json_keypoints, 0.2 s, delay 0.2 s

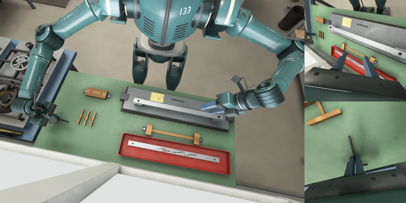R 499 -498 17, 0 0 -100, 99 -12 0, 5. L 401 231 226, 3 -51 -86, 2 86 -51, 50. Base. Camera 610 -11 770, -36 1 -93, -14 99 6
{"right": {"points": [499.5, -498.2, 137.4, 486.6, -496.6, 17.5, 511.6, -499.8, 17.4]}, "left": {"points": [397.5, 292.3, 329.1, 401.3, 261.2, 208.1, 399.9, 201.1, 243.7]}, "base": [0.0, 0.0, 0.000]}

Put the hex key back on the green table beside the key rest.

{"right": {"points": [499.8, -497.7, 131.0, 487.2, -496.1, 11.0, 511.9, -499.2, 11.0]}, "left": {"points": [397.5, 292.4, 329.0, 401.3, 261.3, 208.0, 399.9, 201.2, 243.6]}}
